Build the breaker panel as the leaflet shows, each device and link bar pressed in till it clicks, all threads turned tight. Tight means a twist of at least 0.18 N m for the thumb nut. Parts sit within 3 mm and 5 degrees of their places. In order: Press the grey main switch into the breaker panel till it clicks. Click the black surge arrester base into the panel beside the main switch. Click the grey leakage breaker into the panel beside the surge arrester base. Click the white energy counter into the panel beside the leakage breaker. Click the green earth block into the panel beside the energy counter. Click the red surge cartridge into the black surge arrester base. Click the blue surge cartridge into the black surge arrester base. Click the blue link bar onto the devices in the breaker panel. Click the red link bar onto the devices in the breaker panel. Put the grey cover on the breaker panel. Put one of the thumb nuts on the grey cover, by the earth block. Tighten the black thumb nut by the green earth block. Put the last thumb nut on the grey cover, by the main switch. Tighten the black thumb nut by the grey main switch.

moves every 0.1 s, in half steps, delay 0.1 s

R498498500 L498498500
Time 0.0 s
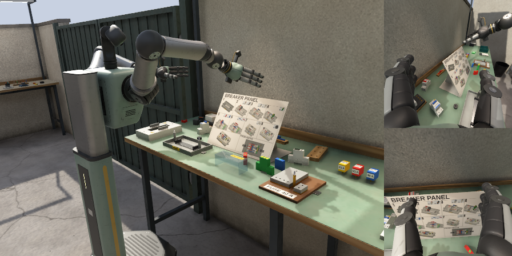C517 R564563628569549554563496423126t500425645i523574647m500574647r477574647e464513534 L480562704591507460460505409126t500576645i523426647m500426647r477426647e352529766

R496494500 L498496500
R496486498e502488500 L496486498e500488500
R496474498e502476500 L496474498e500476500
R498464498e504464502 L496464498e502466500
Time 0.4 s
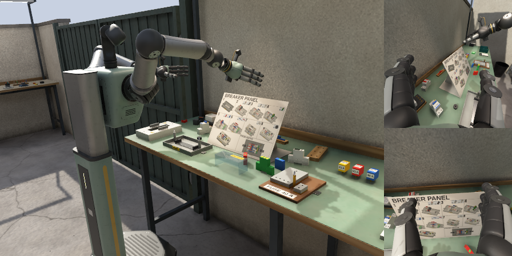C517 R564561628569549554563496423126t500425645i523574647m500574647r477574647e464512534 L480560704591507460460505409126t500576645i523426647m500426647r477426647e352528766

R498456500e502460502 L498458500e500460500
R498446500e500456502 L498448500e498456498
R496452500e500456502 L496450500e498456498
R496452498e500456502 L496452500e500456500
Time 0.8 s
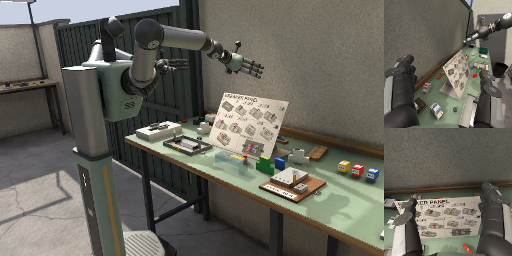C517 R564551628569549554563496423126t500425645i523574647m500574647r477574647e463504535 L480550704591507460459505409126t500576645i523426647m500426647r477426647e351519766

R496456498e502458500 L496456500e502458500
R498456500e504458500 L498456500e502458500
R498458500e504458502 L498458500e502460500
R498458500e502460502 L498460498e502462502
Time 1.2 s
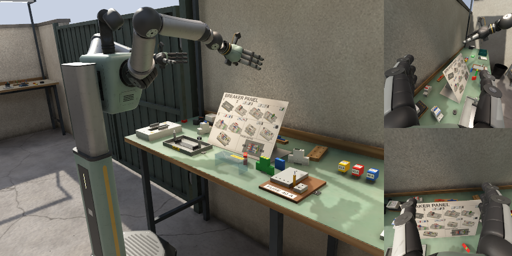C517 R564542628569549554563496423126t500425645i523574647m500574647r477574647e463494535 L480541704591507460459505409126t500576645i523426647m500426647r477426647e351510766

R496460500e502460500 L496462498e502462502
R496460498e502460500 L496462500e502462502
R496454498e502458500 L496454500e500456500
R496456500e502458502 L496456498e502458500
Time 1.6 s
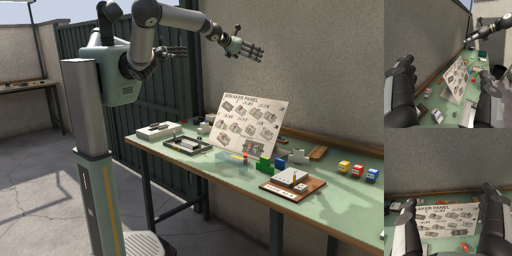C517 R564533628569549554563496423126t500425645i523574647m500574647r477574647e463485535 L480532704591507460460505409126t500576645i523426647m500426647r477426647e351501766

R496460500e504460502 L496460498e502460500
R498462498e504462502 L498462500e502462502
R498458500e502460500 L498458500e502460500
R496458500e502460502 L498458500e502460500
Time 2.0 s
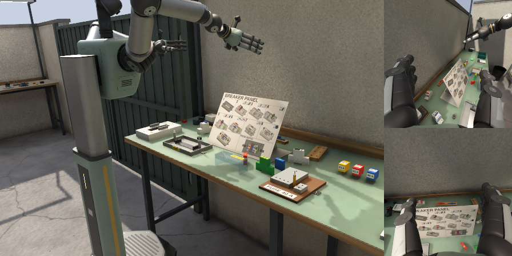C517 R564525628569549554563496423126t500425645i523574647m500574647r477574647e463476535 L480523704591507460460505409126t500576645i523426647m500426647r477426647e351492766

R496460498e502462500 L496462498e502464502
R496466498e506462499 L496468498e504466504
R496480500e508472499 L496480500e506476503
hold
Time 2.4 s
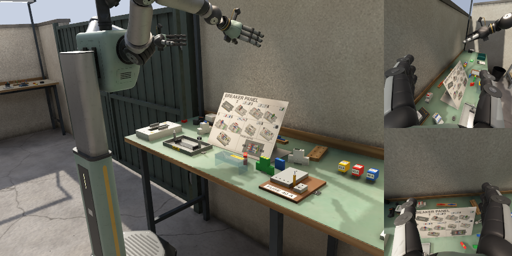C517 R564517628569549554563496423126t500425645i523574647m500574647r477574647e463468534 L480516704591507460460505409126t500576645i523426647m500426647r477426647e351484766

hold
hold
L496496498
hold
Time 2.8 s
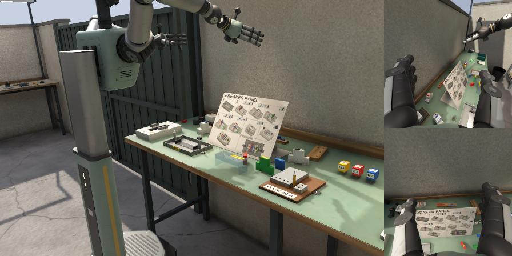C517 R564517628569549554563496423126t500425645i523574647m500574647r477574647e464466534 L480516704591507460460505409126t500576645i523426647m500426647r477426647e352483766

hold
Ri500506498r500506498
Ri500516492r500516492
Ri500517491r500517491
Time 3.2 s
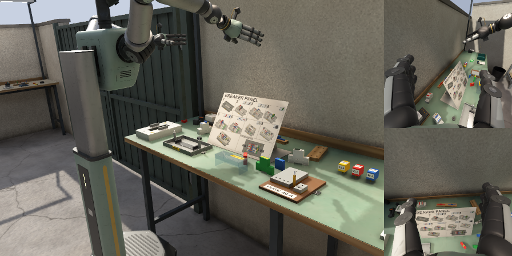C517 R564517628569549554563496423126t500425645i523576646m500574647r477576646e464466534 L480516704591507460460505409126t500576645i523426647m500426647r477426647e352483766

Ri500523485r500523485
Ri500517488r500517488
hold
hold
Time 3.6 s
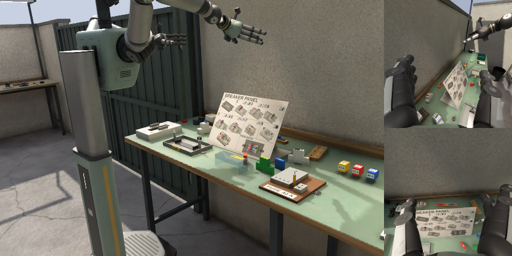C517 R564517628569549554563496423126t500424645i523600631m500574647r477600631e464466534 L480516704591507460460505409126t500576645i523426647m500426647r477426647e352483766

hold
R510520499506500499500t500502500m500498500
R526546500512500499500t500506500m500495500
R540570500518498498500t500509500m500492500
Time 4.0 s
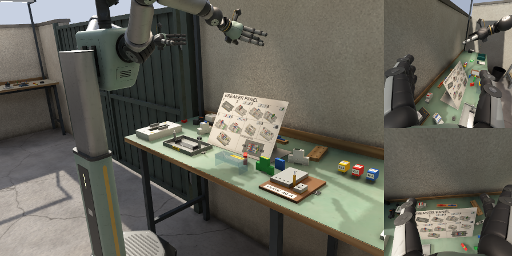C517 R565520629569548555563499422126t500425645i523602630m500572647r477602630e465468534 L480516704591507460460505409126t500576645i523426647m500426647r477426647e352483766

R548584502522498498500t500510500m500490500
R551588506522498498500t500510500m500489500
R545588512520498500500t500509500m500489500
R533580533512492505500t500507499m500489499
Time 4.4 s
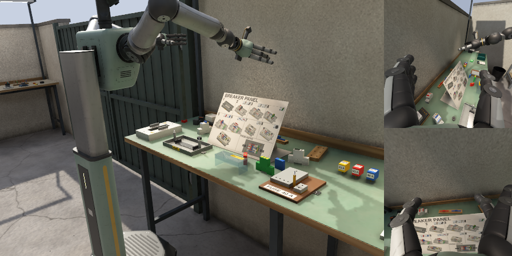C517 R575536630568539562564508424109t500435645i523602630m500562647r477602630e478482531 L480516704591507460460505409126t500576645i523426647m500426647r477426647e352483766

R519572557501486510500t500506499m500489499
R508564574493482513500t500506500m500489500
R501556582487480515500t500507500m500489500
R499552584485480517500t500508500m500494500
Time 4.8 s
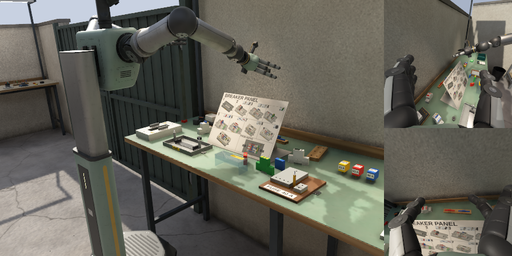C517 R581554643557543570572515432086t500444645i523602630m500548646r477602630e493496535 L480516704591507460460505409126t500576645i523426647m500426647r477426647e351483766

R499552582485480517500t500509500m500495500
R499552582485480517500t500509500
R499550580487480517500t500502500
R498538564489484513500t500506500i500499501m500484498r500499501e550572572
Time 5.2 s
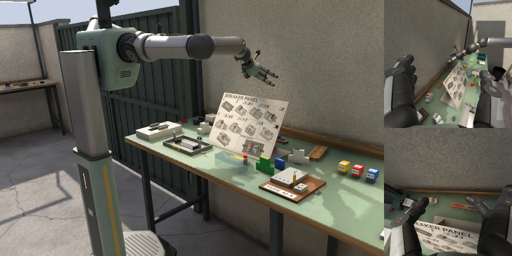C517 R581565659542556572578518440073t500451645i523602630m500542646r477602630e508518545 L480516704591507460460505409126t500576645i523426647m500426647r477426647e352482766

R494528547491488509500t500498500i500500499m500499500r500500499e537518555
R497516536493492507500t500502499e528492542
R495520533495492507500t500503500e530490546
R499522538495490507500e531488552
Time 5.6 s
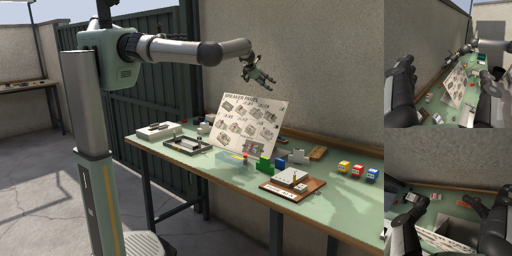C517 R581573672529564571583521448068t500453645i523599632m500538646r477599632e517526557 L480516704591507460460505409126t500576645i523426647m500426647r477426647e351482766

R501534552491486511500t500503500i500502498m500502500r500502498e536484571
R500542566489484513500t500502500e542478591 Le502502500
R494550573485488511500i500502498r500502498e541478601
R484558574481492510500
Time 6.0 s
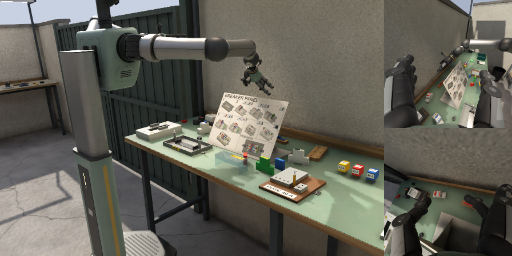C517 R581582684516571569586525455067t500456645i523597634m500541646r477597634e524522571 L480516704591507460460505409126t500576645i523426647m500426647r477426647e351483767

R470566567475498508500i500502498r500502498
R461570558472504504500
R455570556470508501500
R453574554468510499500
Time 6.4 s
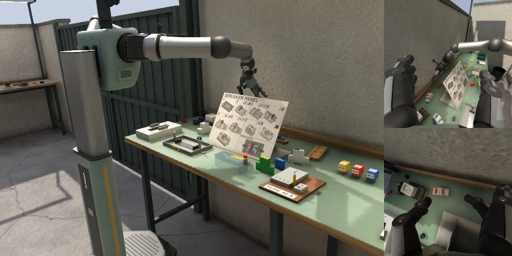C517 R575597698511583554585521451067t500457645i523596635m500541646r477596635e529522592 L480516704591507460460505409126t500576645i523426647m500426647r477426647e351482766

R455574556470510499500
R455574556470510499500i500505496r500505496
R455574554470510499500
R458568550472508498500i500504497r500504497
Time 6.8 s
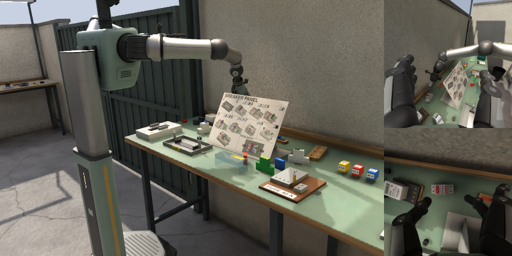C517 R566614710515593533581508442067t500457645i523596635m500541646r477596635e528526616 L480516704591507460460505409126t500576645i523426647m500426647r477426647e351482766

R469556535480506498500i500504496r500504496
R483542516490504499500i500504497r500504497
R494522501
R498506496
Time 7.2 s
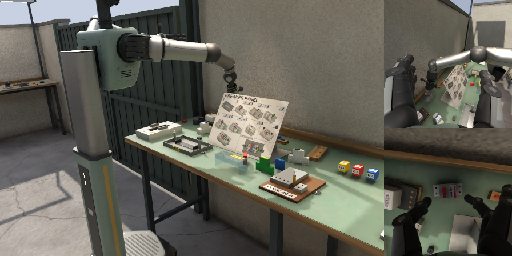C517 R561626717516597520578500438067t500457645i523601630m500541646r477601630e521530637 L480516705591507460460505409126t500576645i523426647m500426647r477426647e351482766

hold
hold
hold
hold
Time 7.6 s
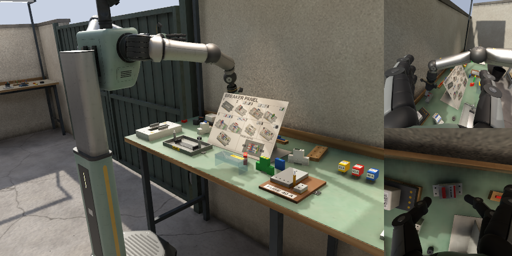C517 R561626716516597521578500438067t500457645i523602629m500541646r477602629e521531637 L480516704591507460460505409126t500576645i523426647m500426647r477426647e351482766

hold
hold
R497496494
hold
hold
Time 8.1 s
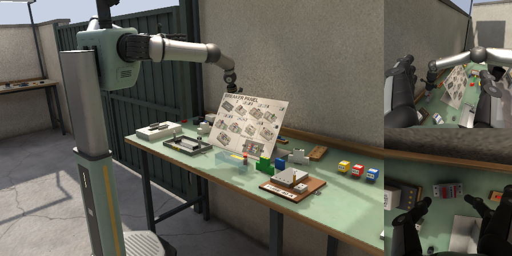C517 R561626716516597521578500438067t500457645i523602629m500541646r477602629e521531637 L480516704591507460460505409126t500576645i523426647m500426647r477426647e351482766

hold
R501516506t500503500m500497500
R505536512498500500500t500501500m500498500
R505548508t500510499i500498502m500484498r500498502
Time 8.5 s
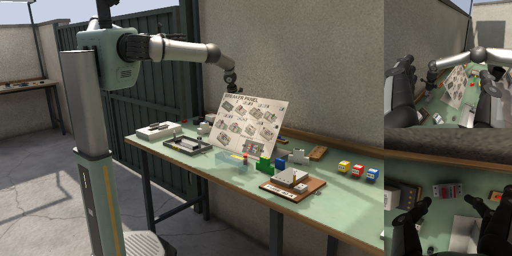C517 R561626716516596521578500438067t500457645i523602629m500541646r477602629e521532638 L480516704591507460460505409126t500576645i523426647m500426647r477426647e351482766

R500548504t500501500i500501500m500499500r500501500e475522538
R498544496t500503500m500496500e480516524
R498530496m500505501e484512521
R498516496
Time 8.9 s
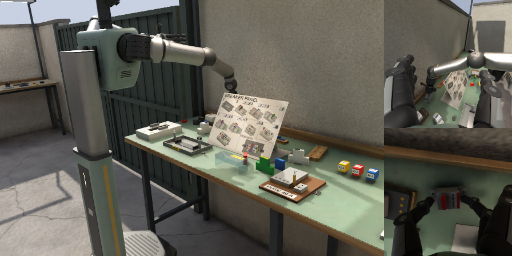C517 R562638719516597520579500438056t500461645i523602629m500534646r477602629e516536645 L480516704591507460460505409126t500576645i523426647m500426647r477426647e351482766

R498502498
hold
Rt500502500m500498500
Rt500505500m500494500
R498498496t500509500m500491500
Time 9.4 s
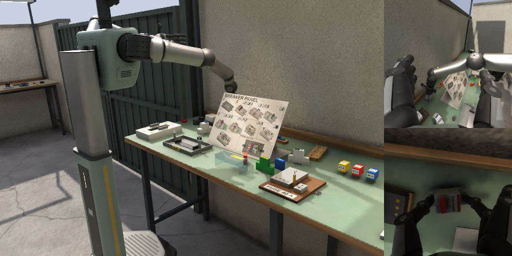C517 R562640718516597520579500438057t500462645i523602630m500536647r477602630e515537646 L480516704591507460460505409126t500576645i523426647m500426647r477426647e351482766

Rt500511500m500489500
Rt500505499m500493499
Rt500516496i500498501m500477493r500498501
Rt500528489i500496504m500459480r500496504
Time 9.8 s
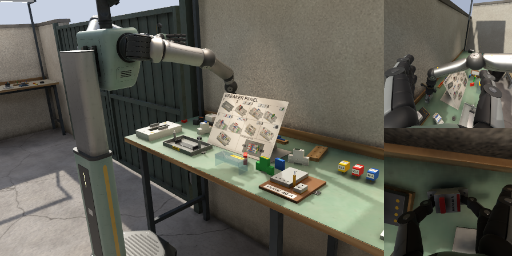C517 R562640718516597520578500438042t500469645i523602630m500529647r477602630e515537646 L480516704591507460460505409126t500576645i523426647m500426647r477426647e351482766

Rt500536484i500493506m500450471r500493506
Ri500493505r500493505
Rt500535484i500493505r500493505
R498498496t500534485
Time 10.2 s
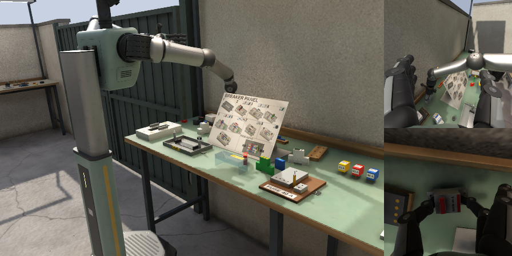C517 R562641718516597520578500438038t500471644i523595635m500527646r477595635e515537646 L480516704591507460460505409126t500576645i523426647m500426647r477426647e351482766

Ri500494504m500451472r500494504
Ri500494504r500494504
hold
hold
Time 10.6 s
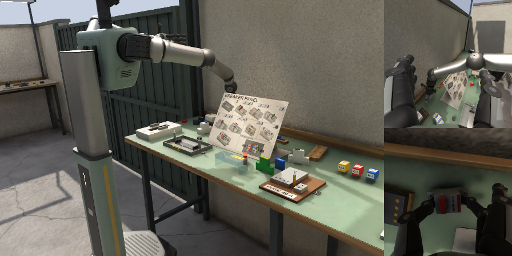C517 R562641718516597520578500438038t500471644i523588640m500527646r477588640e515537646 L480516704591507460460505409126t500576645i523426647m500426647r477426647e351482766

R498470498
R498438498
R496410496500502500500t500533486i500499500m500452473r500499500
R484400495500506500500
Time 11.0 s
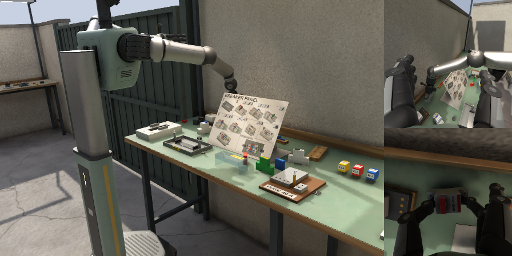C517 R562635719516597520578500438038t500471644i523585642m500527646r477585642e517533644 L480516704591507460460505409126t500576645i523426647m500426647r477426647e351482766

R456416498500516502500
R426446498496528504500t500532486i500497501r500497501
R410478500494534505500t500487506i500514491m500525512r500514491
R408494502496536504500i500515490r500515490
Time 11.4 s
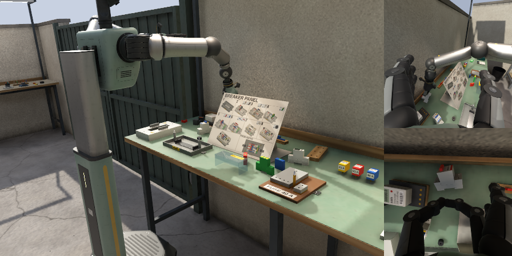C517 R556619718517597518573500431000t500488639i523584642m500499635r477584642e522523638 L480516704591507460459505409126t500576645i523426647m500426647r477426647e351482766

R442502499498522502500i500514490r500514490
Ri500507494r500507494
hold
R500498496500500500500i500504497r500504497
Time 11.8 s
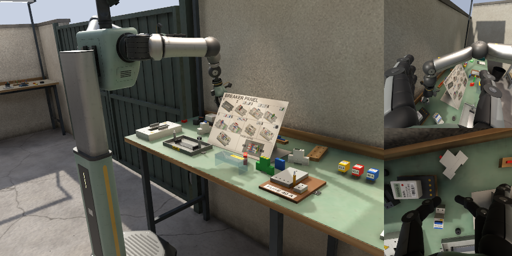C517 R541617718518598512558500418029t500476645i523596635m500522647r477596635e521524639 L480516704591507460460505409126t500576645i523426647m500426647r477426647e351482766

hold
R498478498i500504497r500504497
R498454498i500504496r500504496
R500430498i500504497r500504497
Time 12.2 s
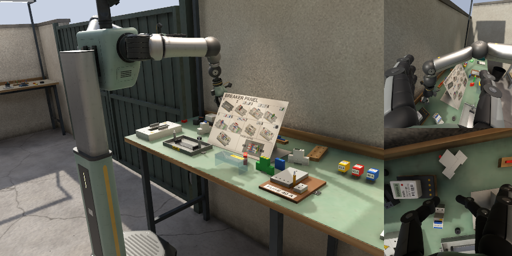C517 R541617718518598512557500418032t500474645i523599633m500524647r477599633e521523639 L480516704591507460460505409126t500576645i523426647m500426647r477426647e351482766

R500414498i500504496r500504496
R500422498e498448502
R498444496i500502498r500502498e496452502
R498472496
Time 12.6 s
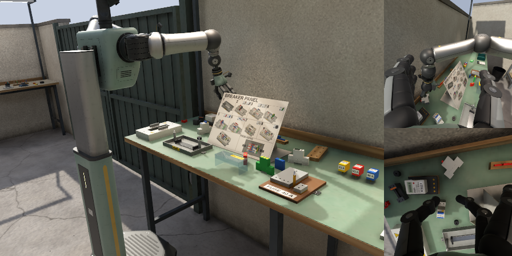C517 R541600718518597513558500418031t500475645i523602630m500524647r477602630e522513638 L480516704591507460460505409126t500576645i523426647m500426647r477426647e351482766

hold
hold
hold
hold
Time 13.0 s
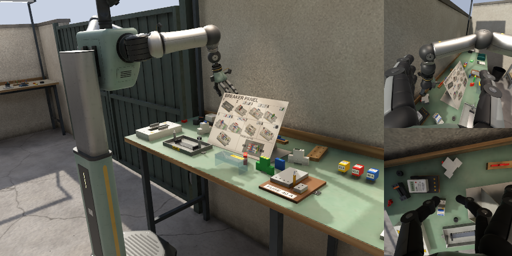C517 R541597718518598512558500418031t500475645i523603629m500524647r477603629e522510638 L480516704591507460460505409126t500576645i523426647m500426647r477426647e351482766

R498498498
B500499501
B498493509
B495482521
